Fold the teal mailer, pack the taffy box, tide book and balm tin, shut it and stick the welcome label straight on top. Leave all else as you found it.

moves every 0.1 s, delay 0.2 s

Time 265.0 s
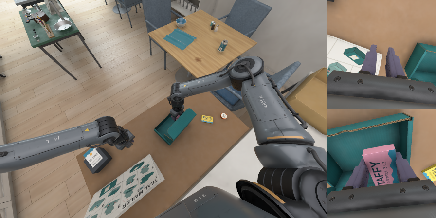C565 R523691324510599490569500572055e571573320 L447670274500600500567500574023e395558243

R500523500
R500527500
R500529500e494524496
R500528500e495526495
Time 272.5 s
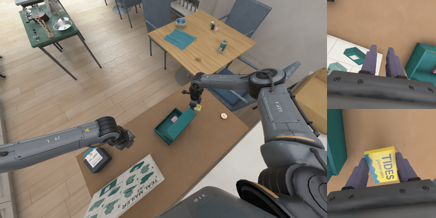C565 R555695349512599494538500592057e590581316 L447670274500600500567500574023e395558243

R455491495500507500500
R457493482500506500500
R461495472500506500500
R466497466499507500500
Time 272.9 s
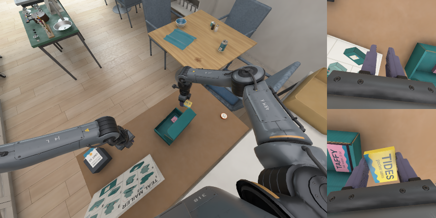C565 R536690353512599494548500588057e575581319 L447670274500600500567500574023e395558243

R467498463499507500500
R467497463500507500500
R468497463500507499500
R468498463499507500500e481504499
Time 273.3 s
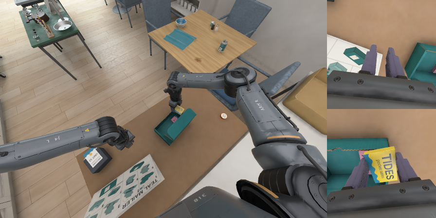C565 R519688339511599492557500582057e569583319 L447670274500600500567500574023e395558243

R469499461499506500500e479502499
R473500459500506500500e479499499
R484504456500506500500e487501499
R495508457499504500500
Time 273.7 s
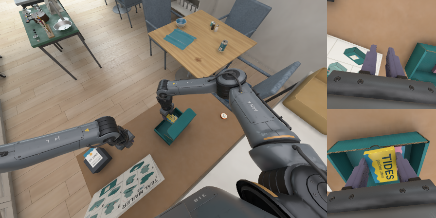C565 R505687322510599491565500576057e561585318 L447670274500600500567500574023e395558243

R506509467499502500500
R510507479
R507504491
hold
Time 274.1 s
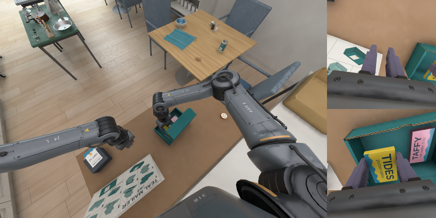C565 R502690304510599491570500572057e559587318 L447670274500600500567500574023e395557243

R500500500
R500500500
R500501500
R500507500
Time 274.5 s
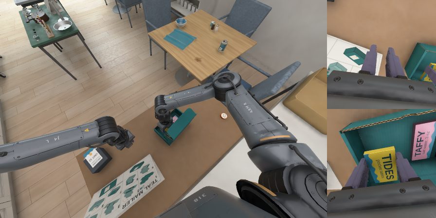C565 R503691302510599490570500572057e560588317 L447670274500600500567500574023e395558243

R500514500
R499522500
R499528500
R500530500
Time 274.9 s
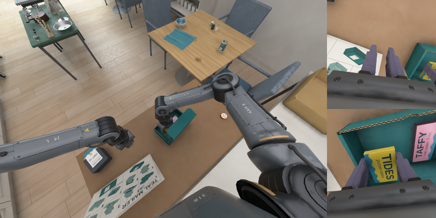C565 R504694302510599490570500572057e559590317 L447670274500600500567500574023e395558243

R501528500500501500500
R500522501
R500515501
R500510500
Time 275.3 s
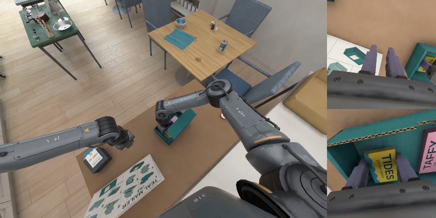C565 R504707302510599490570500571057e557597314 L447670274500600500567500574023e395557243

R500506500500500500510
R500503500500500500509
hold
hold
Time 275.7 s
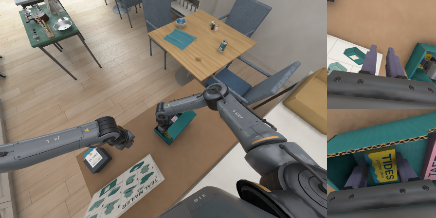C565 R503712302510599490570500571057e555600312 L447670274500600500567500574023e395557243

hold
hold
hold
hold
